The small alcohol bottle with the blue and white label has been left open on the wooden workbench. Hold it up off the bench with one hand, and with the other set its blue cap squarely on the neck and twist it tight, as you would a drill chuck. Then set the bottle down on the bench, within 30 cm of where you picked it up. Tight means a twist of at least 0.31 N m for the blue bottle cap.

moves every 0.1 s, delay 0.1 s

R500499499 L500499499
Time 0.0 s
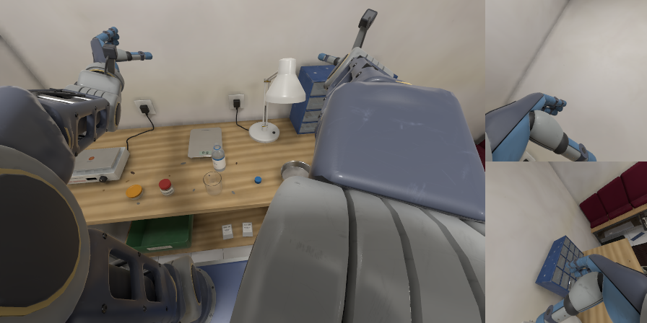C548 R561544374477511597592536517081t513490603i518589604m503590605r489590602e513524250 L434534376546503589582536456081t513510603i518411604m503411605r489410602e465521253

hold
Ri501500500r500491501
Rm501500500r500464495
Ri502500500m502500500r502446473
Rr502456456
Rr502479460
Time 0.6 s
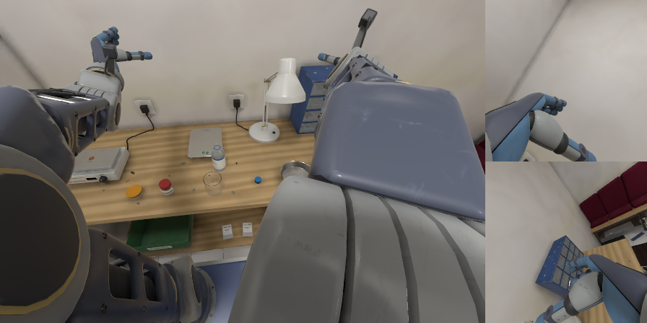C548 R561544374477511597592536517081t513490603i519589604m504590605r489555597e513524250 L434534376546503589582536456081t513510603i518411604m503411605r489410602e465521253

hold
hold
R501500497t500501500i500499500m500499500r500500497 L501500499t500499500i500501500m500501500r500501500
R505504491498498497500t500512501i500485501m500488500 L502505501499504500500t500496501i500505501m500505500r500505500
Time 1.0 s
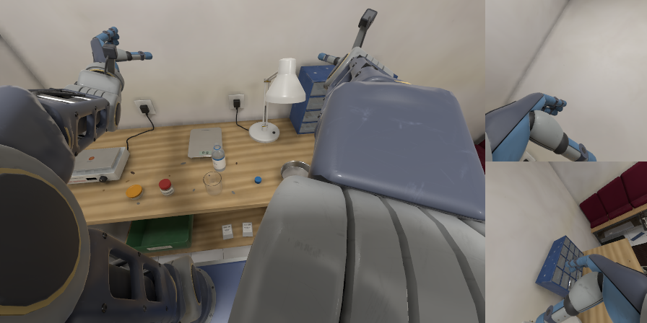C548 R561544374477511597592536517081t513489603i520589604m505590605r491534557e513524250 L434534376546503589582536456081t513510603i518411604m503411605r489410602e465521253

R508510485495495494500 L504512503498508499500i500505501
R507518482492493492500t500514501i500487500m500488500 L506520505497511499500t500496501i500503501m500501500r500504500
R504524482490491490500t500511500i500496500m500489500 L507527507497513499500t500492501i500504501m500500501r500502500
R501527484488490489500t500506500i500495500m500495500 L508531508496515499500t500498500i500501500m500502500
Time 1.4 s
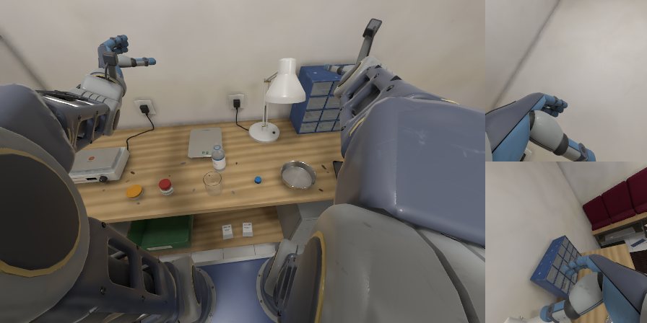C548 R563549369473520594593531521062t513501604i520574605m505578605r491534556e518524245 L436539378555505584578535447079t513507604i518416605m503415605r490415602e463520257

R500529486488490488500t500504500m500495500 L509532508496516499500
R498529488489491488500t500505500m500499500 L509533508496516499500
R496530490489490488500t500514499i500494500m500494499r500500498 L509534509496516498500
R495530493488490488500t500504500i500497500m500497500r500500499 L509535509496517498500
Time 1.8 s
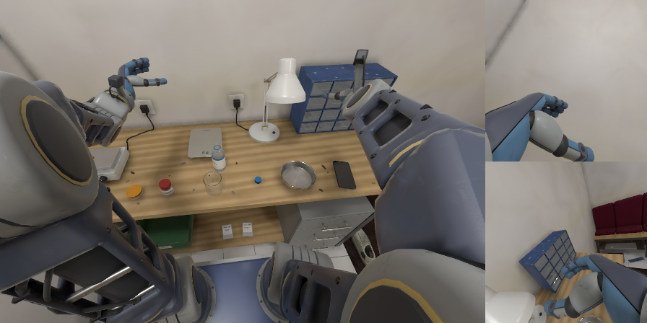C548 R563562363465541584594519530049t513509605i520570605m505571605r491534556e524525241 L440553381572509568564530429075t513504604i518417605m503416605r490416602e458521270

R493531495488490488500t500497500i500501500m500499500r501500500 L509535509495517499500
R491532497488490489500r500500501 L509535509495516499500
R490532499489491489500 L509536509496516499500
R488533501489491488500m500501500 L508537510496516499500
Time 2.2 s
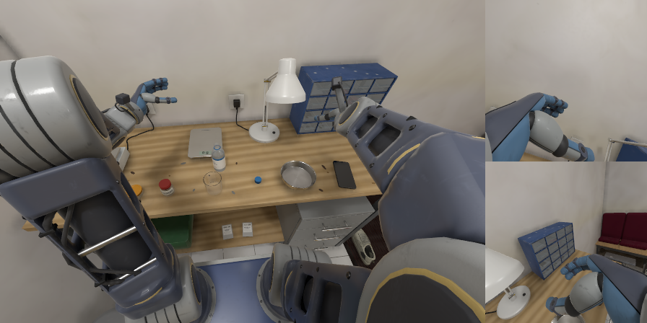C548 R560575360462559572591510540043t513512605i520568605m505568605r492534555e527524243 L444567384586511550547524415075t513504604i518417605m503417605r490416602e451525286

R486533503489490488500 L508537510496516499500
R485534504488490488500 L508537510496516499500
R484535504488491489500 L508537509496516499500
R484531504490492491500 L507532507496514499500
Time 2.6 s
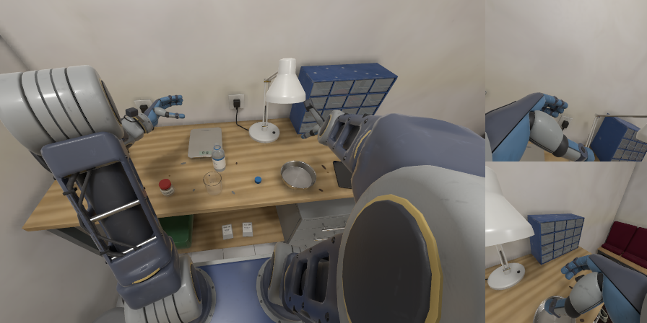C548 R554592361466578552584501554047t513509605i520569605m505569605r491534555e526522252 L449586389596512524522517404075t513504604i518417605m503417605r490416602e444533304

R485525504492493492500 L506527506497512499500
R486523503493493492500 L505524505497510499500
R487521503494494493500 L505522504498509499500
R488518503495495494500 L505520503498508499500
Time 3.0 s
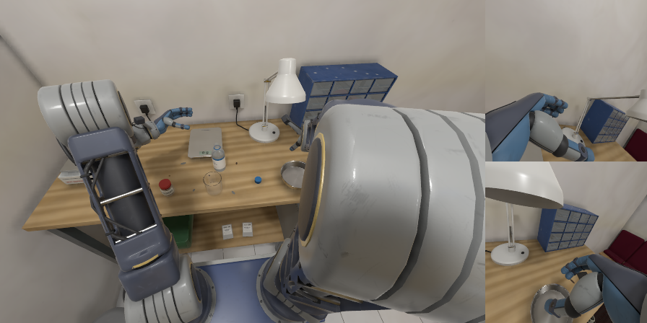C548 R548605363472589537578498563048t513509605i520569605m505570605r491534555e521521263 L451599391599511505504511401075t513504604i518417605m503417605r490416602e439543316

R488517502495496495500 L505519503498507500500
R488517502495496495500 L505518503498507500500
R487518502495495494500 L505518503498508499500
R486520502494494494500 L505520502498508499500
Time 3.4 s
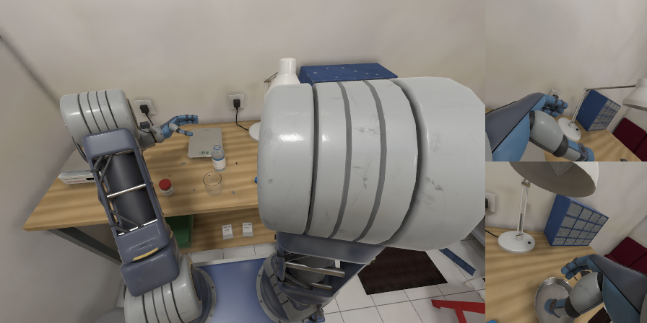C548 R543613364477593529574497568048t513509605i520569605m505570605r491534555e515522271 L453607393599510495494509401075t513504604i518417605m503417605r490416602e436550323

R485521502493495494500 L506520502498508500500
R483522503494495493500 L507521502498509500500
R476528503492493492500 L508527502497511499500
R469535504490491491500 L511534502497512499500
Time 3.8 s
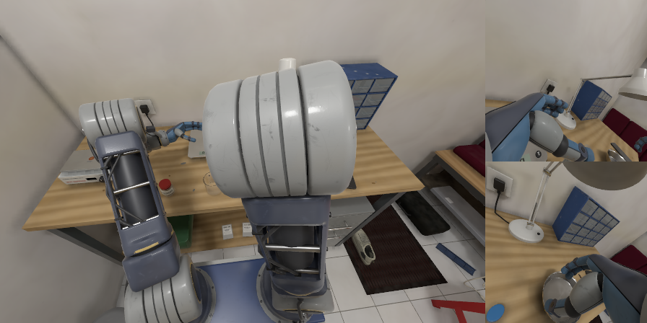C548 R536623365485597518567497574048t513509605i520569605m505570605r491534555e506524280 L456617394598509480480505402075t513504604i518417605m503417605r490416602e434559329

R467535504491492491500 L512533500497512499500
R469530503493493492500 L512527498497510499500
R474522501495495495500 L509519497498507500500
R481515500496497497500 L507513496499504500500
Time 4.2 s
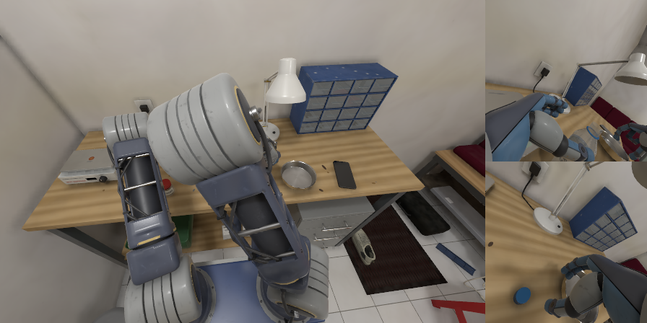C548 R523638367497600504558499582048t513509605i520569605m505570605r491534555e490533290 L461631393593506464464501407075t513504604i518417605m503417605r490416602e434572337

R489508500 L504507497500502500500
R496502500
R500499499500500500500
hold
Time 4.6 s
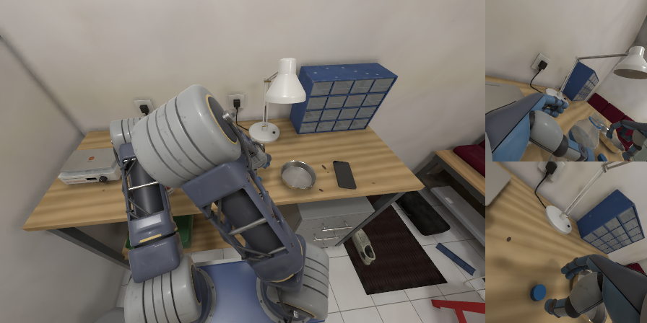C548 R518642367500600500556500583048t513509605i520569605m505570605r491534555e485536292 L462635393591505460460500409075t513504604i518417605m503417605r490416602e434576339

R500499499
hold
R500498499
L501498499
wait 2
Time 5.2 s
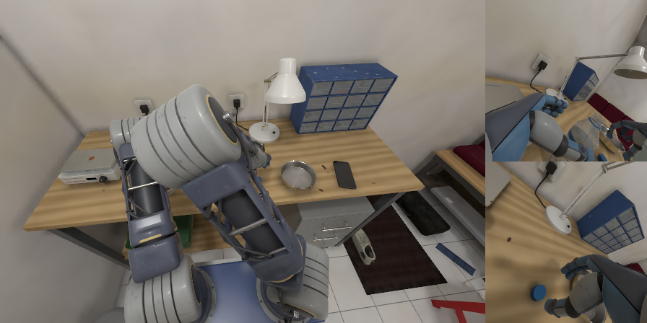C548 R518642367500600500556500583048t513509605i520569605m505570605r491534555e485536292 L462634393591505460460500408075t513504604i518417605m503417605r490416602e434575339

hold
R501505499 L505503496
R501511499 L510507494
R501518499 L516509492
R501522499 L520510490
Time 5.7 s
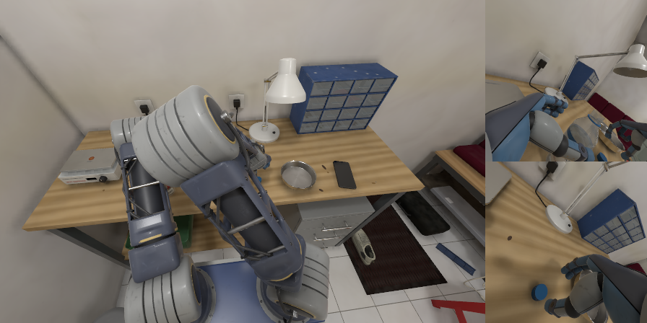C548 R518644367500600500556500583048t513509605i520569605m505570605r491534555e484537294 L464636391591505460460500408075t513504604i518417605m503417605r490416602e435575339

R501522499 L522508489
R500520499 L522506489t500494500i500505500m500505500r500505500
R500517499 L521504490
R500514499t500505500i500495500m500495500e489514510 L517503492i500505500m500505500r500505500
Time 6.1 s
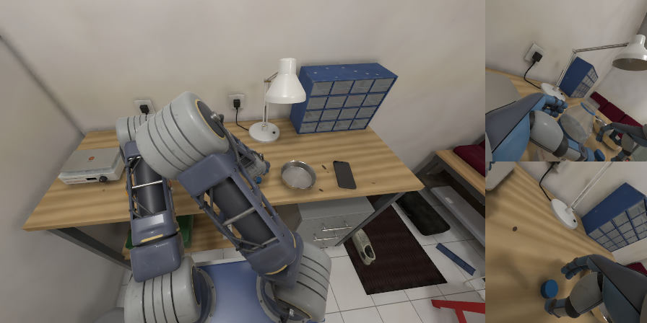C548 R518654367500600500556500583048t513509605i520569605m505570605r491534555e479543301 L473640387591505460460500408073t513503604i518418605m503417605r490417602e439574340

R500511499e489513507 L514501494t500495500i500504500m500505500r500505500
R500508499t500505500i500495500m500495500e491511505 L511500495t500494500i500505500m500505500r500505500
R501504499t500504500i500495500m500495500e495506503 L506499496t500494500m500505500r500505500
Rt500504500i500495500m500495500e498502502 L502499498t500495500i500504500m500505500r500505500
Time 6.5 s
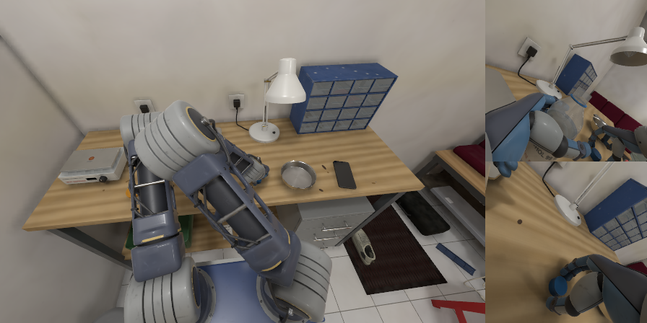C548 R518659367500600500556500583039t513514605i520565605m505565605r491534555e475549305 L480641385591505460460500408059t513496604i518425605m504424605r490424602e441573340

Rt500504500i500495500m500495500 Lt500495500i500505500m500505500r500505500
Rt500504500i500495500m500495500 Lt500495500m500505500r500505500
Rt500504500i500495500m500495500 Lt500495500i500505500m500505500r500505500
Rt500504500i500495500m500495500 Lt500496500i500505500m500505500r500505500
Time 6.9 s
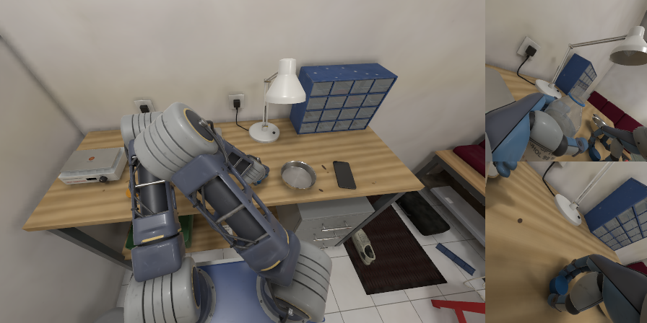C548 R518660367500600500556500583029t513518605i520559605m505559605r491534555e475549305 L480641384591505460460500408047t513490604i518430605m504430605r490430602e442573340

Rt499500500i500499500m500495500 Lt500496500i500505500m500505500r500505500
Rt500501500i500499500m500499500 Lt500496500i500505500m500505500r500505500
Rt501514497i499493498m500495498r500500499 Lt500502500i500500499m500505500r500505500
Rt503527491i498487496m500490495r500500497 Li500499500m500505500r500505500
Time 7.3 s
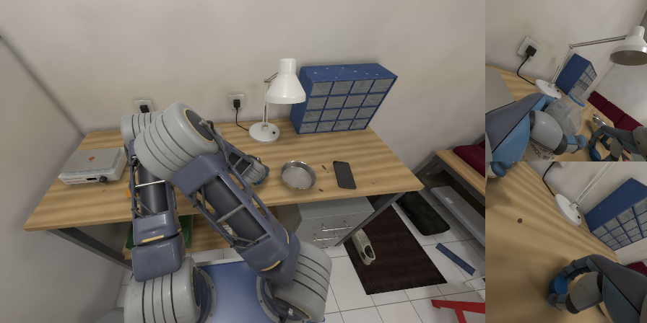C548 R518660367500600500556500583026t513518605i520557606m505555606r491534555e475549305 L480641384591505460460500408039t513487604i518435605m504436605r490436602e442573340

Lm500505500r500505500
Ri498487496m500489496 Lm500505500r499500500
Rt502524492i499486496m499488495r500500498 Lm500505500r500499500
Rr500500498 Lm500505500
